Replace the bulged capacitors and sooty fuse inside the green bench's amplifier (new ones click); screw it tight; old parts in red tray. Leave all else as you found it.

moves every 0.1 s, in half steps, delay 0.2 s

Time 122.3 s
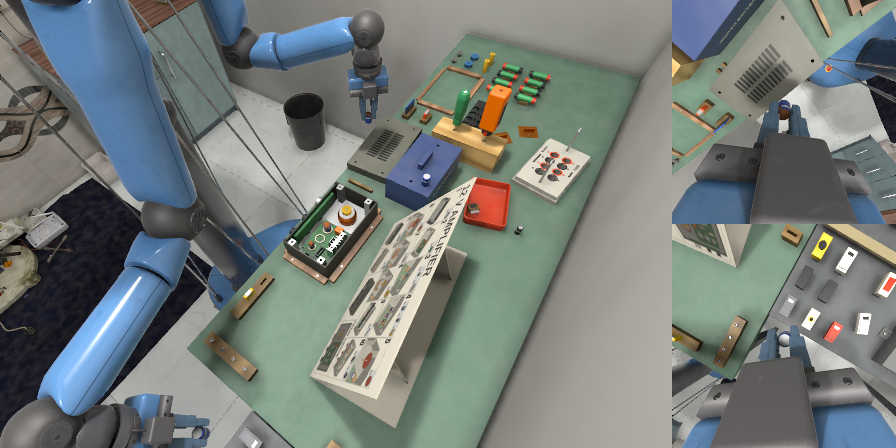C556 R426664259544590502504500400018e422614335 L509661441499600500400499495017e431616461

B504515420
B505515419
B505515418
B505516417
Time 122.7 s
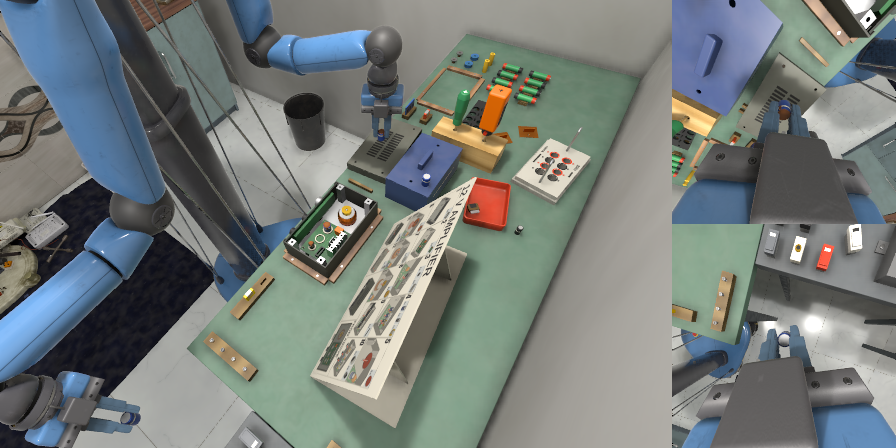C556 R392664266543590491480500402018e407614340 L516661423499600500402499518017e445616461

B504516418
B504515420
B504514421
B504514423
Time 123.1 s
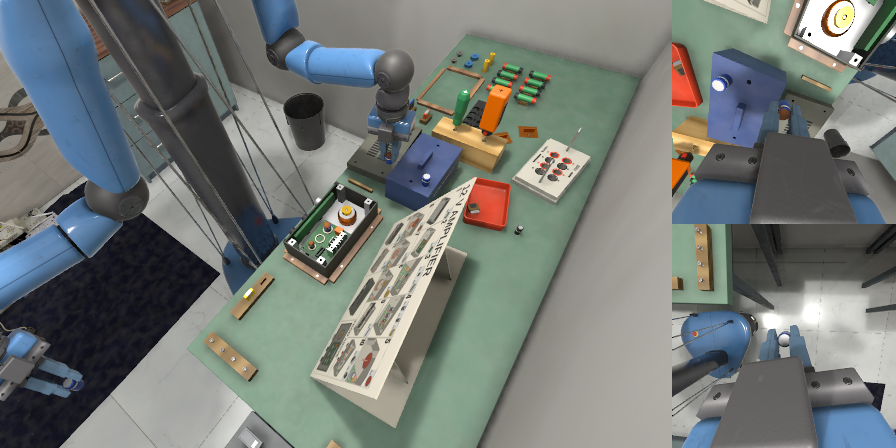C556 R356664283539590480454500411018e389614352 L519661400499600500411499545017e463616455

B504514427
R500500500501500502500 B504513432
B504512436
B503511442
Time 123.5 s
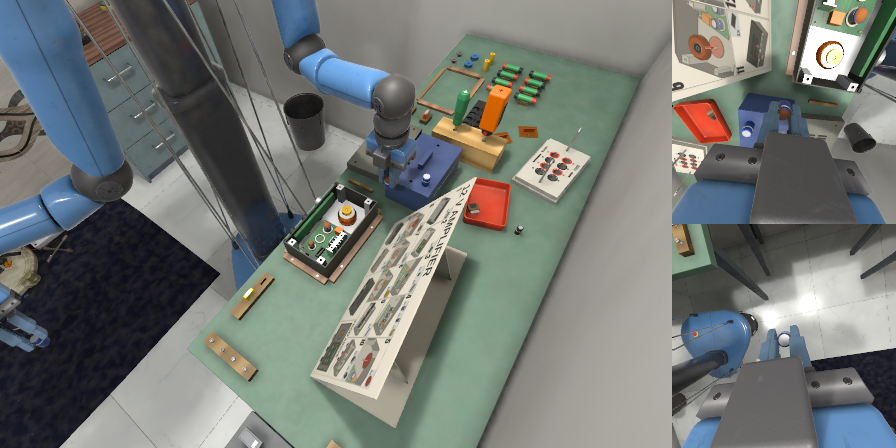C556 R333664301534590472437500422018e381614360 L516661383500600500421499562017e471616449

B502510448
B502509454
B502507460
B502506467
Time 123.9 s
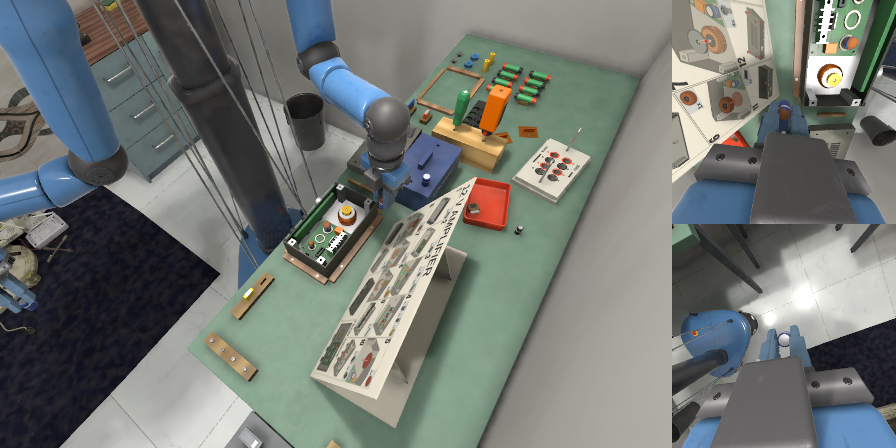C556 R318664320529590467425500434018e375614371 L512661370500600500433499574017e479616442

B501505475
B501503483
B500501491
hold
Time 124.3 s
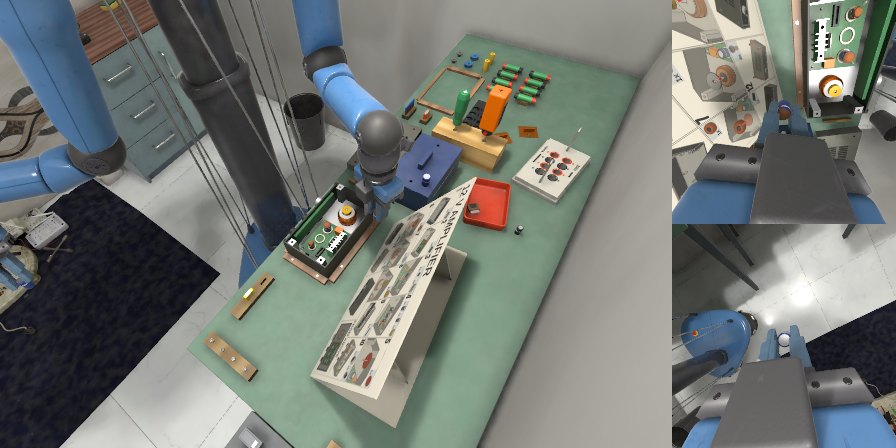C556 R311664331525590465419500442018e372614377 L509661363500600500440499580017e483616437

hold
hold
hold
hold
